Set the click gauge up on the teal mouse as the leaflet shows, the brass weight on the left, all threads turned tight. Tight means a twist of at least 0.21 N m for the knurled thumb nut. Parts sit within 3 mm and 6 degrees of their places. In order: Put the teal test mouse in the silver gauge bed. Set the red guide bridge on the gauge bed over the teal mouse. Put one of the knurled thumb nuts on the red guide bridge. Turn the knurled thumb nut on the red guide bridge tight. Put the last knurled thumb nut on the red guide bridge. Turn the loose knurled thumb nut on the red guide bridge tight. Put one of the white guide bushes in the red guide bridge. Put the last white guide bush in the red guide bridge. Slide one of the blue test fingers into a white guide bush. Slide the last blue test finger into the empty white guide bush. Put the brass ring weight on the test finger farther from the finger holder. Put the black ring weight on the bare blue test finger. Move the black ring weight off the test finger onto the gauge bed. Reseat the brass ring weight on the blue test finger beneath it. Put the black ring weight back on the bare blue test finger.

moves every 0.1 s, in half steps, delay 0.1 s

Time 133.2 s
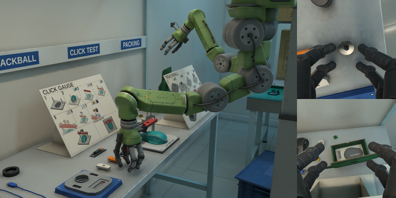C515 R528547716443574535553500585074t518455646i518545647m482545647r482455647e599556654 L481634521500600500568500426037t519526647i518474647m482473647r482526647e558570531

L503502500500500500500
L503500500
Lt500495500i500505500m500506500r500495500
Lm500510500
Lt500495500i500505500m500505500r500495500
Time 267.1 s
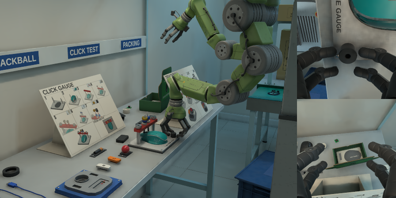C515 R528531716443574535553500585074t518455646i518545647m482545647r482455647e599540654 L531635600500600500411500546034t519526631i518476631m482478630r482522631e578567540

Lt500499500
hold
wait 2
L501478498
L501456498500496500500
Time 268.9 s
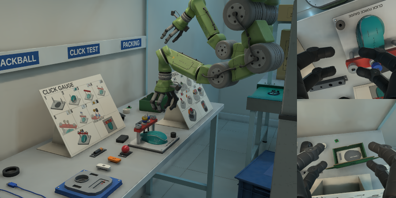C515 R528531716443574535553500585074t518455646i518545647m482545647r482455647e599540654 L517604602500600500433500426035t519525631i518474630m482475631r482525631e570551546

L468476492500426500500e480492512
L466480488500426500500e480492509
L463486482500426500500e480494509
L461490481500424500500e478496508
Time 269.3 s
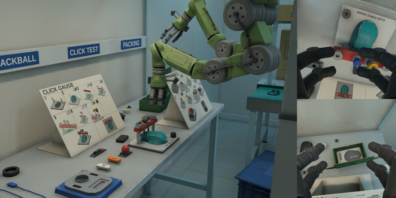C515 R528531716443574535553500585074t518455646i518545647m482545647r482455647e599540654 L510599600500600500483500401035t519525631i518474630m482475631r482525631e566548549

L461496478500424500500
L460502473499426502500
L463506467500426503500
L468510463502426501500
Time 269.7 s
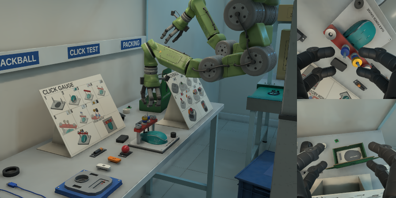C515 R528531716443574535553500585074t518455646i518545647m482545647r482455647e599540654 L501598596501600500538500408035t519525631i518474630m482475631r482525631e562547550

L473518457500428500500
L477522453499434502500
L485520459499448502500
L491516467500464500500
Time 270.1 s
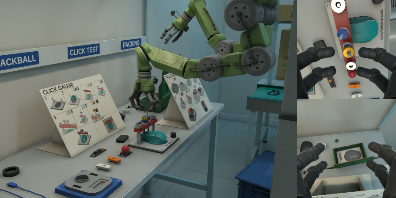C515 R528531716443574535553500585074t518455646i518545647m482545647r482455647e599540654 L494602587500600500580500440035t519525631i518474630m482475631r482525631e560546547

L497510482500482500500
L501502493
hold
hold
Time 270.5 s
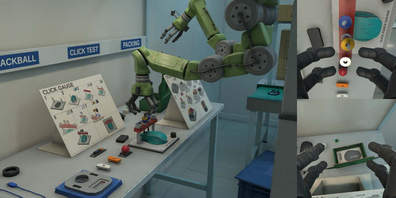C515 R528531716443574535553500585074t518455646i518545647m482545647r482455647e599540654 L493604583500600500589500455035t519525631i518474630m482475631r482525631e561546546

L503514500
L506530499
L506536499
L501530498
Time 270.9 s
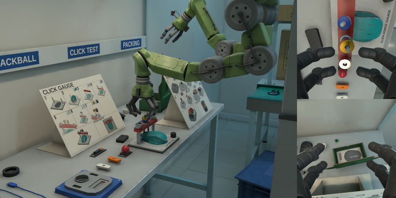C515 R528531716443574535553500585074t518455646i518545647m482545647r482455647e599540654 L493607583500600500589500454035t519525631i518474630m482475631r482525631e561548546

L501518498
hold
hold
hold
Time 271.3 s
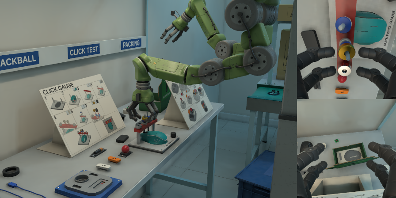C515 R528531716443574535553500585074t518455646i518545647m482545647r482455647e599540654 L493612583500600500589500454035t519525631i518474630m482475631r482525631e561549546

L501500498506500502500
L501500498513500503500
L503500497514500501500
L501498496512500502500
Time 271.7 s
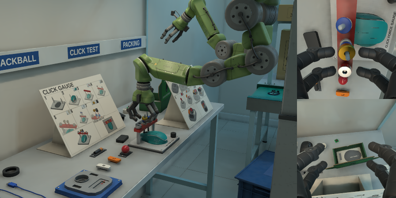C515 R528531716443574535553500585074t518455646i518545647m482545647r482455647e599540654 L493612583499600506589504454035t519525631i518474630m482475631r482525631e563550545

L500498497509500502500
L501500498
hold
Lt500497499i500502500m500503500r500497500
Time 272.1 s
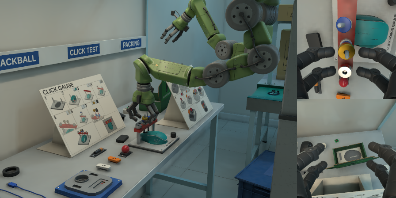C515 R528531716443574535553500585074t518455646i518545647m482545647r482455647e599540654 L493612583498599511589506455035t519525631i518474630m482475631r482525631e564551543

Lt500494499i500505500m500505500r500495500
Lt500495500m500505500r500495500
Li500505500m500505500r500495500
Lt500498500i500505500m500505500r500495500
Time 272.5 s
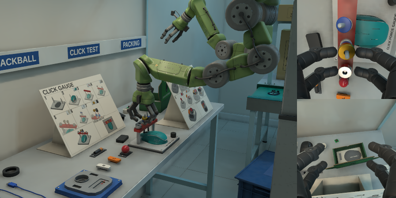C515 R528531716443574535553500585074t518455646i518545647m482545647r482455647e599540654 L493612583498599511589506455026t519520631i518479630m482479631r482521631e564551543

Lt500498500i500505500
Lt500502500i500501500m500501500r500499500
Lt500500499i500503499m500502499r500498499
L501494498t500498498i500504498m500504498r500496498
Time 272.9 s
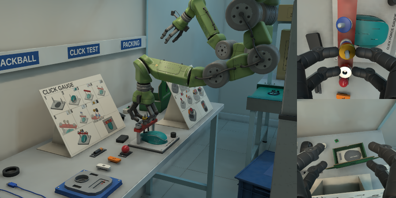C515 R528531716443574535553500585074t518455646i518545647m482545647r482455647e599540654 L493612583498599511589506455023t519521631i518481631m482483631r482517631e564551543

L503474497
L504454493t500496499i500505498m500505498r500495498
Re499498502 L500452487496500499500t500496499i500506498e492492504
Re499498502 L496460483491500498500t500496499r500497499e484500507
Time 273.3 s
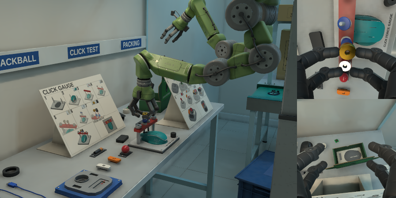C515 R528531716443574535553500585074t518455646i518545647m482545647r482455647e599540654 L494604582498600509589506455021t519519630i518482630m482488628r482512628e564549543

L491470482486500499500t500496499m500502500
L490476481486500499500
L493486486491500498500
L498494493t500497499i500504499m500499501r500501501
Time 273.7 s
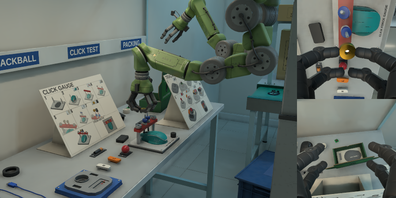C515 R528531716443574535553500585074t518455646i518545647m482545647r482455647e599540654 L492600579499600501589501454021t519519631i518483630m482490628r482510628e561547544

Lm500498501r500502501
Lt500498499i500503499m500497501r500503502
L504500501i500503499m500497501
L508510512497500497500t500499499r500502501
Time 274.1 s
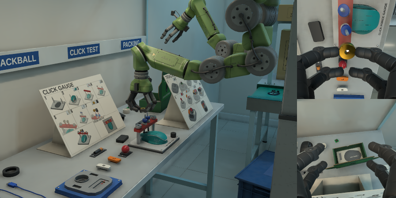C515 R528531716443574535553500585074t518455646i518545647m482545647r482455647e599540654 L491599578500600501589501454021t519519631i518482631m482488629r482512629e561547545

L513520521495500493500i500502499
L512524520498500493500m500499501
R501498498 L507522511
L504514501498500499500t500497499i500504498m500501500r500499500
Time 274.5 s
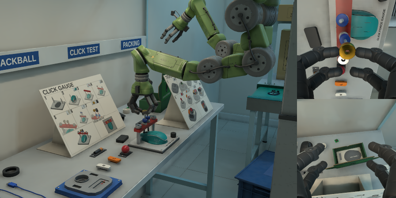C515 R528531716443574535553500585074t518455646i518545647m482545647r482455647e599540654 L494604582504600499589496454022t519520631i518482631m482486630r482514630e559547547

L503502500500500500500
Lm500502499r500498499
Lm500501499r500499499
L501500498t500498499
